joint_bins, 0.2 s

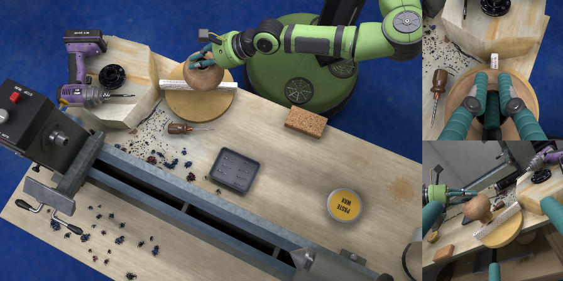R joints 4 13 -10 138 -127 57 -21, 456 -24 1122, 63 78 -7, 78 -63 -1, 102. L joints 103 78 -116 113 -115 26 57, 569 302 1050, 74 -31 -60, -6 -91 40, 14. Torso joints 786. Camera 637 826 1991, -4 -31 -95, -95 32 -6

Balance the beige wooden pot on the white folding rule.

128 128 128 128 128 128 128 255 128 128 128 128 128 128 128 0 128
